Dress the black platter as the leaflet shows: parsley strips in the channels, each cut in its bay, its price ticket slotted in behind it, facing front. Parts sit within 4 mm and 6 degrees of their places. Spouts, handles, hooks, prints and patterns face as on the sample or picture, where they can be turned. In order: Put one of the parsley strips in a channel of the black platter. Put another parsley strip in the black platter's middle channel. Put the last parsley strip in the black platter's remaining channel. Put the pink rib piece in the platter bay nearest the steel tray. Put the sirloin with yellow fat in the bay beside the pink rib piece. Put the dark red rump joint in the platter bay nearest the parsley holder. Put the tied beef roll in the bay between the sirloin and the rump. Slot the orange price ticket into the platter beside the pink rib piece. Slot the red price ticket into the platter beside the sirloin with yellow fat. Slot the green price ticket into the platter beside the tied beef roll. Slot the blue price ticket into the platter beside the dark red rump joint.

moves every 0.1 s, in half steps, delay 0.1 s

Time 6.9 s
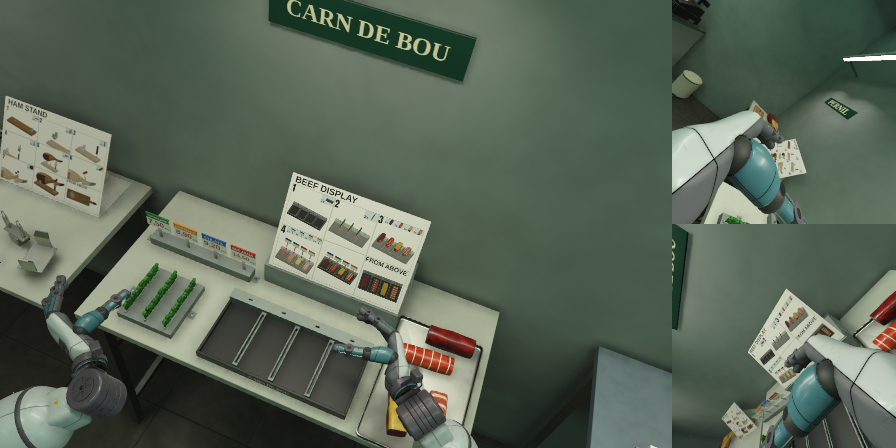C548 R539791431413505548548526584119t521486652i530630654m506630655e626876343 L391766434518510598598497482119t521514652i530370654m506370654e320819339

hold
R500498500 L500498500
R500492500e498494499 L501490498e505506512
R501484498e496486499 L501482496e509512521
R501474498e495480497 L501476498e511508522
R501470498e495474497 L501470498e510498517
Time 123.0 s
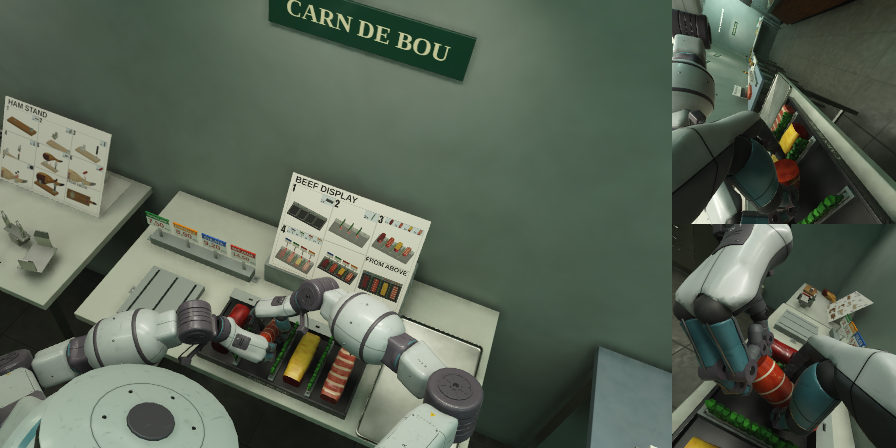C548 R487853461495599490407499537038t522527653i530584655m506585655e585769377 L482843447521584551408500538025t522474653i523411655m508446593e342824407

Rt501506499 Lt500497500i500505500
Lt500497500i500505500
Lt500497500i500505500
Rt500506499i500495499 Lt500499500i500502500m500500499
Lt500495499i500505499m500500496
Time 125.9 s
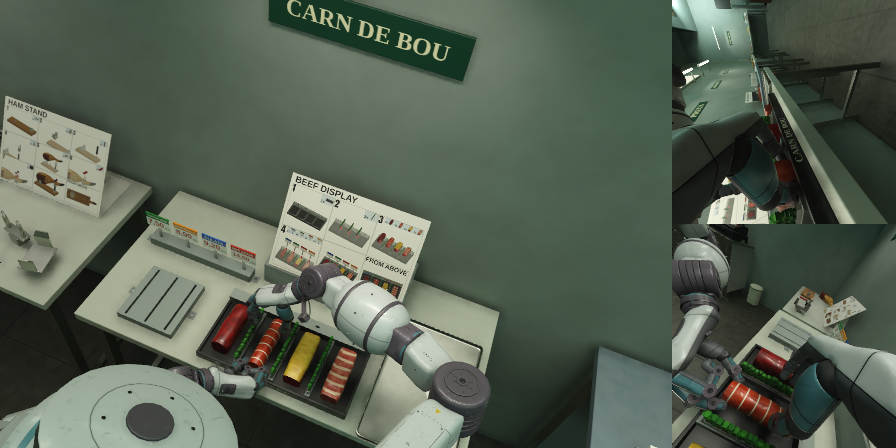C548 R488840463496599490407499537059t521519653i530598655m506598655e586762377 L480860441534547581408500539020t522471653i523417654m509444579e330834374

R500498500 L502504507
L501504504502498499500
hold
hold
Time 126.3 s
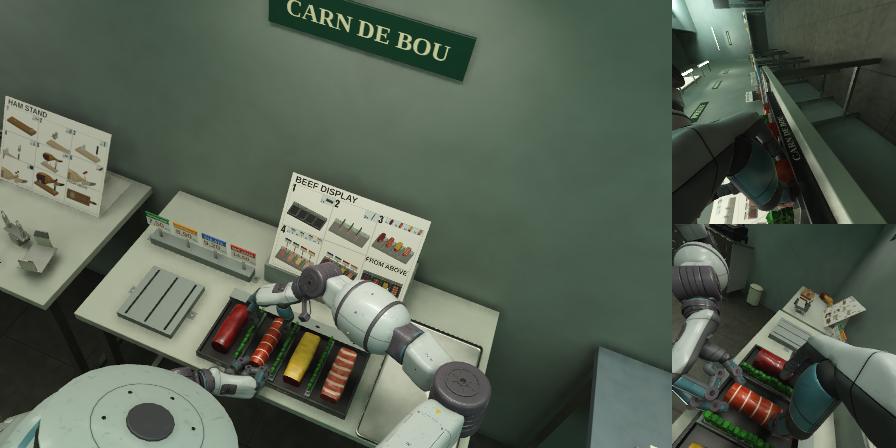C548 R488839463496599490407499537059t521519653i530598655m506598655e586762377 L480861442534545583407500538020t520471653i523416655m509444579e331836373

hold
R514500495502504499500e511486490 Lt502492499i501507499
R532498488503508497500e525480478 Lt501497500i500502500
R562494477503514497500e545476454 L501500498t500501500i500499500
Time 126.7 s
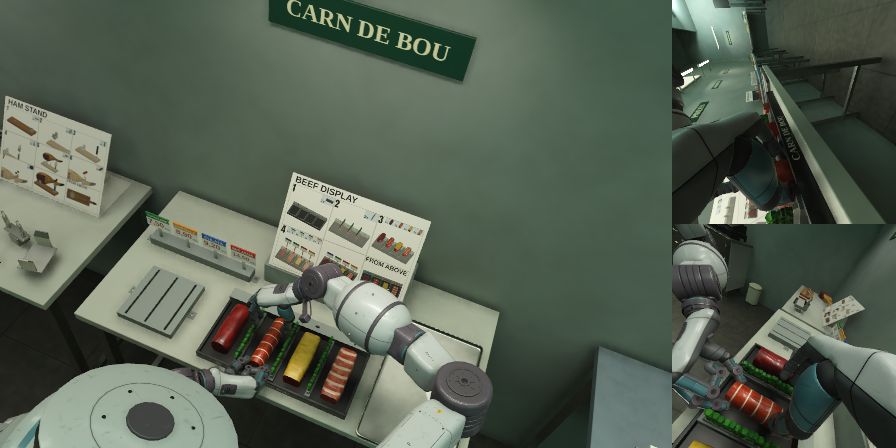C548 R491839462497600492408500540059t521519653i530598655m506598655e589760375 L480861442534545582407500538021t520471653i523416655m509444579e331835373

R585494467505518497500e559476435 L501498496
R603492463505522495500e567472421 L500494494500500500500t500501500
R605492462506524493500e564472416 L497492489i500500499
R604494460506524493500e559474412 L491488479t500502500i499498500
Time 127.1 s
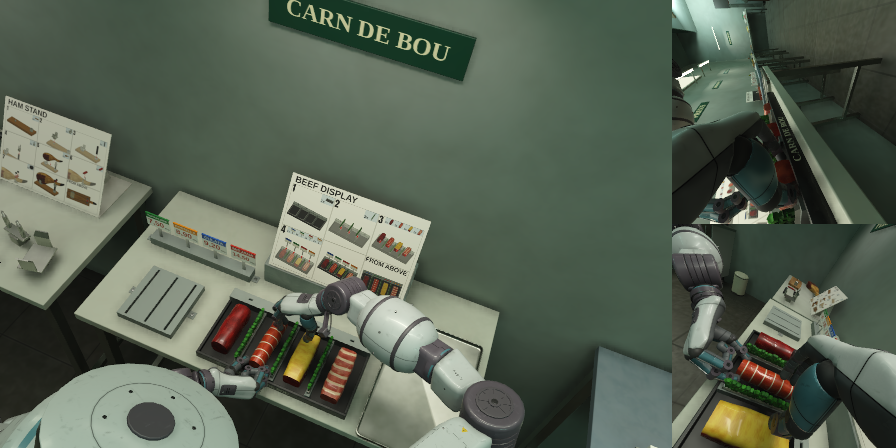C548 R510838454499600496415501553059t521519653i530598655m506598655e602755359 L480860441534546582408500538024t519474653i523414655m509444579e330835372

R604490462506524493500e553474411 L487478472t500503500i499496500
R605490462506524493500e547476409 L486466467
R606494460504524493500e543482410 L487456472t501501500m500501506
R605492462504524493500e539484407 L488442482498498499500i500499500m500502509
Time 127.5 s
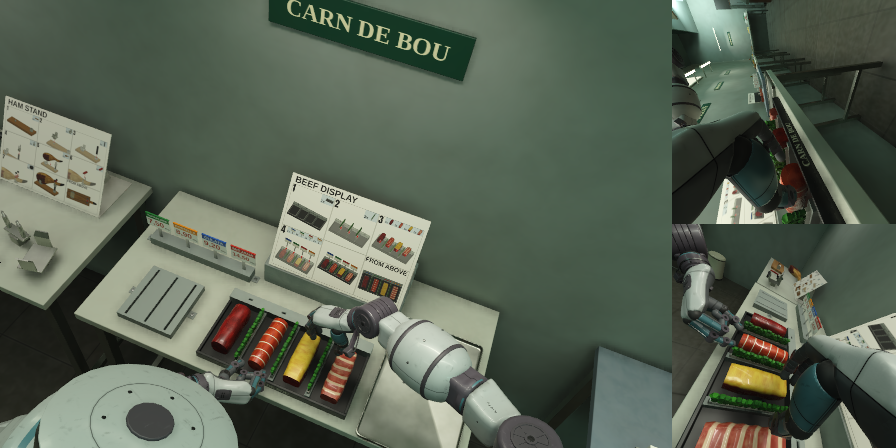C548 R532836446503600500426502568059t521519653i530598655m506598655e612750340 L477853435534545582408500538028t519476653i522410655m509445580e327833369

R605496462503524495500e533488409 L487438494494496498500t502499500m500502509
R605494462506522493500e529488408 L479442515489492495500m500500507
R605494462506522493500e524490409 L472452534484488491500m500499505
R604494462506524493500e519494412 L463466552478482490500m500500503e489486511
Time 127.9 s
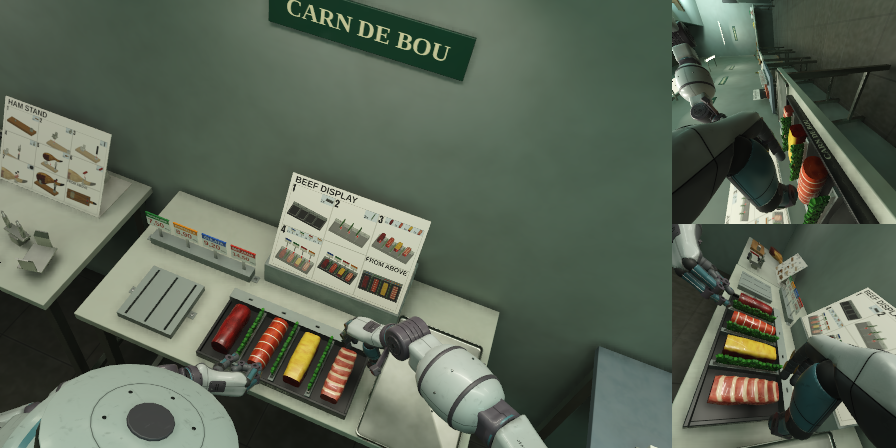C548 R555835438508600503439502579059t521519653i530598655m506597655e618748320 L472842437532551580406506533027t521475653i522410655m509446591e324829373

R603490463506524493500e515494413 L458470565475478487500m500500502e489486510
R601494463504524493500e512498416 L454476571473478486500e488482513
R599494464504522493500e508500423 L454476572473478486500m500499501
R584494471503518495500e505500435 L454476572472476488500
